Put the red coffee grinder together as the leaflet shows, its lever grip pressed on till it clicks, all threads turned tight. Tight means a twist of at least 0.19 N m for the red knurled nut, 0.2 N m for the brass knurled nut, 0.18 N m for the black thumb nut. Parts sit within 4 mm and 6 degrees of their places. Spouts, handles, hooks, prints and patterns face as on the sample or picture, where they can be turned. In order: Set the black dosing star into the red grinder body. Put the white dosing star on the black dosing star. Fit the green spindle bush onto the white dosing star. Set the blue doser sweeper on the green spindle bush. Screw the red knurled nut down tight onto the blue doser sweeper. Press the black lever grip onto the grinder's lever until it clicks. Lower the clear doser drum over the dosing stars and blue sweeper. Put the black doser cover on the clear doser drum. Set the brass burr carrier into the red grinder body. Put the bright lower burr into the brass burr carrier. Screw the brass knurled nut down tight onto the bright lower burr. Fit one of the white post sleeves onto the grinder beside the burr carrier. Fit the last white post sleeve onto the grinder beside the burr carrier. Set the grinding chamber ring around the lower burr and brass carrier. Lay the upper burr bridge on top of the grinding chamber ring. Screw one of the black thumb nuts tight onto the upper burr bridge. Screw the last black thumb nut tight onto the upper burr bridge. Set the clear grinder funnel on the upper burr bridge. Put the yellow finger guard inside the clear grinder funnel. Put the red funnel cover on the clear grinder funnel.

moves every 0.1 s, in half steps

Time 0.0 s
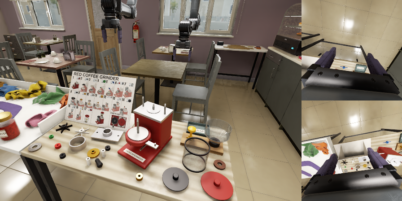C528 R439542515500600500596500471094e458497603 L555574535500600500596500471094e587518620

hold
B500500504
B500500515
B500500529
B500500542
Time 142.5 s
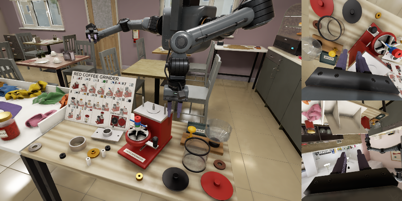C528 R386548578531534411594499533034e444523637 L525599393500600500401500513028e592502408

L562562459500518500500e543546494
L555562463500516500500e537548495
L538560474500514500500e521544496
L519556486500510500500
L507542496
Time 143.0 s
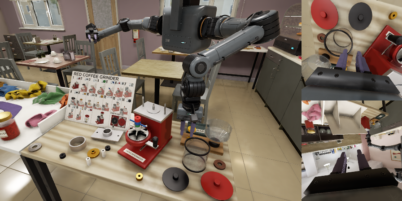C528 R386548578531534411594499533034e444523637 L539618383500600501404500528028e599513407

L500524500
L499510498498500501500
hold
hold
hold
hold
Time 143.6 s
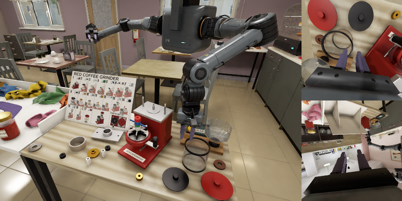C528 R386548578531534411594499533034e444523637 L539621383500600500404500529028e599515406

L500512500
L500526500
L500542500
L500550500
L500542500
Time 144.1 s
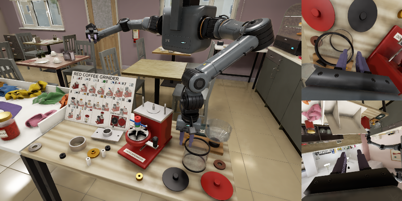C528 R386548578531534411594499533034e444523637 L539630383500600500404500529028e596519406

L500526500
hold
L500502500
L500500500500500500495
hold
hold
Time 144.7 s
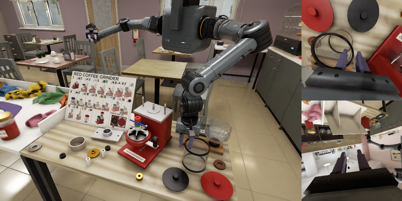C528 R386548578531534411594499533034e444523637 L539633383500600500404500529028e595521406

hold
L500500500500500500495
hold
L500500500500500500495
hold
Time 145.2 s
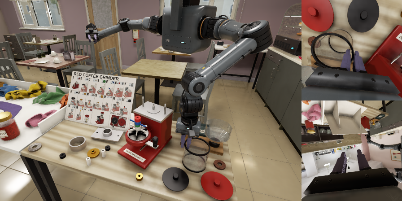C528 R386548578531534411594499533034e444523637 L539633383500600500404500529013e595521406

L500500500500500500496
hold
L500500500500500500497
hold
hold
L500500500
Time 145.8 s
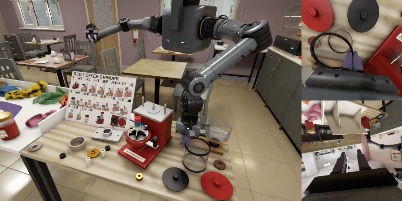C528 R386548578531534411594499533034e444523637 L539633383500600500404500529006e595521406

L500500500500500500497
L500500500500500500505
hold
hold
hold
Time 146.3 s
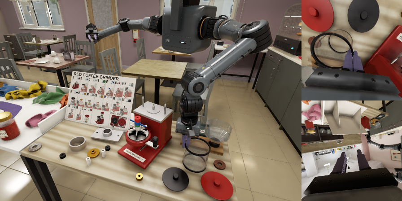C528 R386548578531534411594499533034e444523637 L539633383500600500404500529006e595521406

hold
hold
L500488500
L500472500
L499448498
L499426498
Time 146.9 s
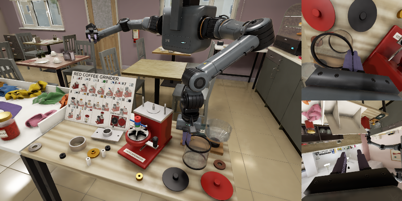C528 R386548578531534411594499533034e444523637 L539627383500600500404500529006e598518406

L500408500
L500400500
L494398502
L483400503
L464406506e479456504
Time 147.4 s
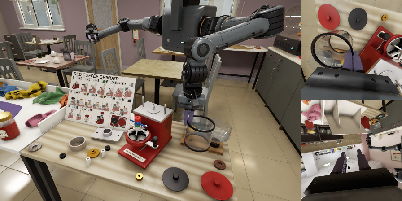C528 R386548578531534411594499533034e444523637 L538600383500600500404500529006e603508407

L447414510e457444506
L429428512e438450506
L417444515e423456509
L409458517e413454515
L405466518
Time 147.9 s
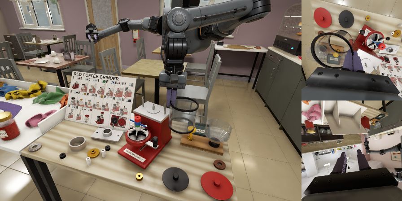C528 R386548578531534411594499533034e444523637 L518582387500600500404500529006e585494410

L403472519
L403474519e404482528
L403472519e401474539
L402472517
L405474518
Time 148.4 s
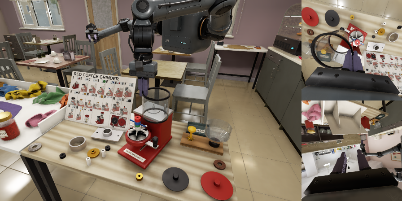C528 R386548578531534411594499533034e444523637 L490574392500600500404500529006e558489419

L409480517
L428502513
L451526509
L479532504
L494524499
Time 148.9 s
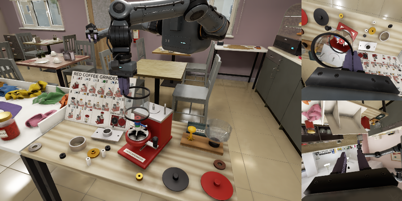C528 R386548578531534411594499533034e444523637 L473576396500600500404500529006e540495428

L499512498
hold
hold
L502498499499500498500
hold
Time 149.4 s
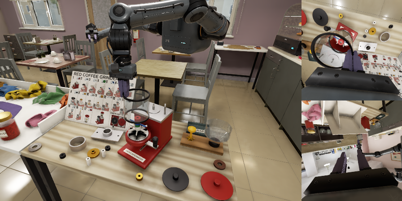C528 R386548578531534411594499533034e444523637 L473577396500600500404500529006e540496428

hold
hold
L503508501
L504520502
L506536501501500497500
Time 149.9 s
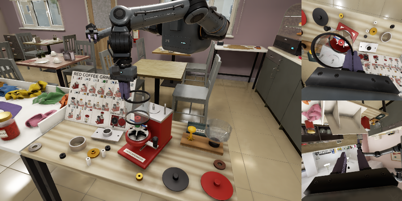C528 R386548578531534411594499533034e444523637 L474581396501600500404501529006e540496428

L503548501
L501554502
L500554500
L500552500
L500546500
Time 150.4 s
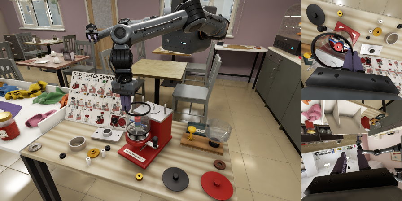C528 R386548578531534411594499533034e444523637 L474595396502600500404502529006e539505426

L500534500
L500520500
L499508498
hold
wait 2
L500500500
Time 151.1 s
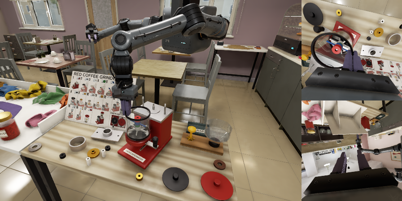C528 R386548578531534411594499533034e444523637 L474600396501600500404501529006e538508426

L500504500
L500508500
L500508500
L502508499
L502506499
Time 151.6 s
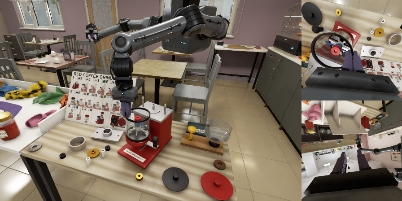C528 R386548578531534411594499533034e444523637 L474602396501600500404501529006e538509426

L501506502500500500517
hold
hold
hold
hold
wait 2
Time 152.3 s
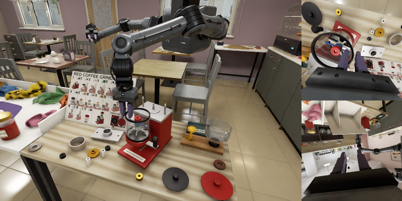C528 R386548578531534411594499533034e444523637 L474602396501600500404501529023e538509426

hold
L500488500
L502474499500500500515
L504454495
L512440490500498500500
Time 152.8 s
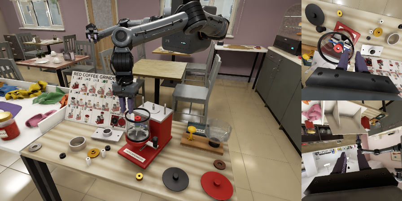C528 R386548578531534411594499533034e444523637 L475597396501600500404501529024e539506425

L537448472500494500500
L563470453500494500500e555470470
L580488443500494500500e561478466
L581496442500492500500
L579500441500492500500
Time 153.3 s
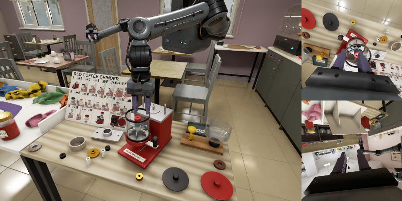C528 R386548578531534411594499533034e444523637 L491589383501600500403501523038e554499418

L579500441500494500500
L580500443500494500500
L580502443500492500500
L579510441500492500500
L575522443500494500500
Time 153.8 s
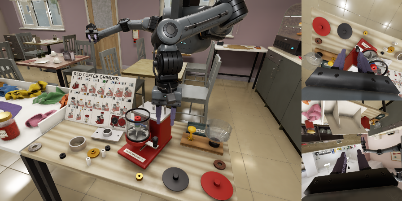C528 R386548578531534411594499533034e444523637 L515590365501600500401501516038e569500412

L566544451500494500500
L554566461500492500500e522546486
L538584474500492500500e513564487
L521592484500494500500e503566489
L507598493498494501500e493568497
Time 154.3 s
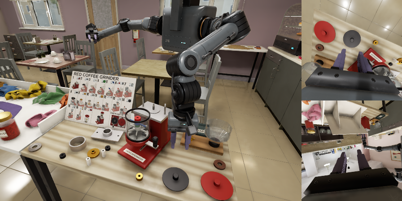C528 R386548578531534411594499533034e444523637 L527611357501600500400501509038e574513408

L499598498498492501500e485568502
L498598501500492500500e478568509
L500592500500494500500e472564513
L500578500498496501500
L500562500498496501500
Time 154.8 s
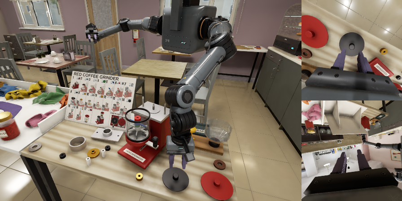C528 R386548578531534411594499533034e444523637 L526636357500600500400500503038e567531410

L500544500
L499526498
L499512498
hold
hold
hold
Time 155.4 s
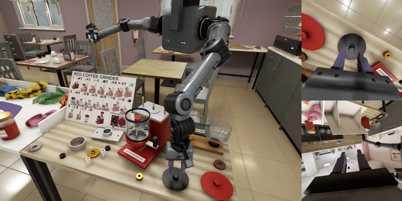C528 R386548578531534411594499533034e444523637 L526641357500600500400500503038e564537413

hold
L500510500
L500522500
L501536502
L501544502
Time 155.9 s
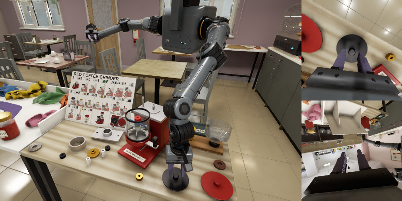C528 R386548578531534411594499533034e444523637 L527647357500600500400500503038e562541414

L500538500
L500524500
L499512498
hold
hold
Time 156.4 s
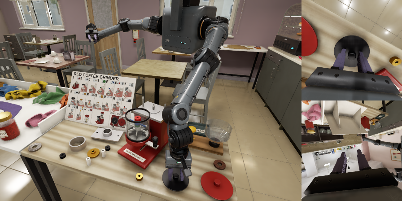C528 R386548578531534411594499533034e444523637 L526652357500600500400500503038e557548419

L500498500500500500479
hold
hold
hold
hold
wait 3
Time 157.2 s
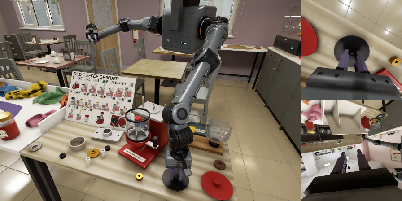C528 R386548578531534411594499533034e444523637 L526652357500600500400500503023e557547418

L500490500
L500476500
L501450497
L502428499
L500410500
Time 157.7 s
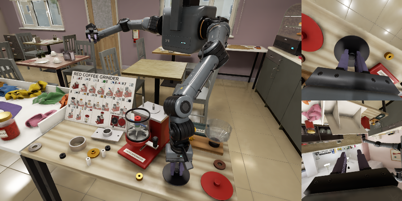C528 R386548578531534411594499533034e444523637 L527641357500600499400500502023e564537412

L500404500
L500400500
L499400503
L494400506
L489404509
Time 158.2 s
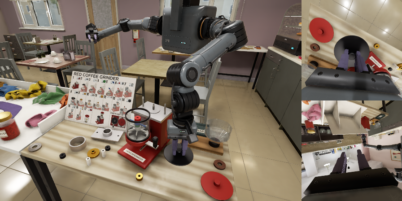C528 R386548578531534411594499533034e444523637 L526614357500600499400500503023e574519408

L477410519
L462416533
L448430545e482448509
L439446553e472452513
L431460560e465460515
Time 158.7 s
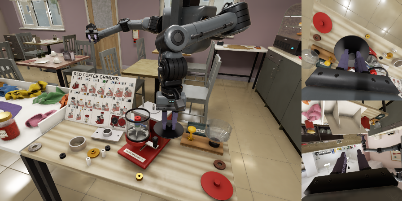C528 R386548578531534411594499533034e444523637 L515592367500600500400500503023e573506409

L428472562e459470517
L426476563e454480517
L426478563e452480521
L426480563e448476526
L430486558e448484526
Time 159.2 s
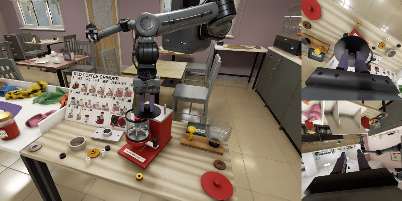C528 R386548578531534411594499533034e444523637 L494586385500600500400500503023e560499415

L448508545
L466530529
L485534514
L496522505
L500510500
